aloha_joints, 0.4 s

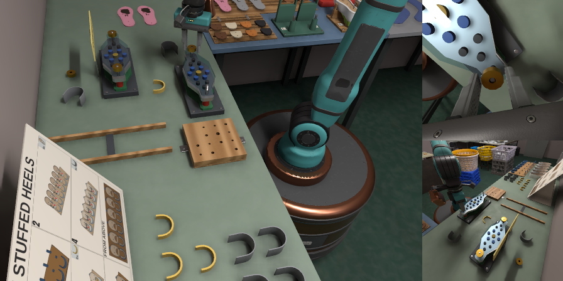R joints 60 -12 121 0 71 87, 287 -394 867, 0 0 -100, 54 -84 0, 35. Camera 1024 349 1512, -53 -44 -72, -70 72 7
[1.050, -0.208, 2.118, 0.002, 1.235, 1.519, 0.32]

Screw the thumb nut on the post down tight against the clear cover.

[1.051, -0.210, 2.120, 0.004, 1.231, 0.512, 0.32]
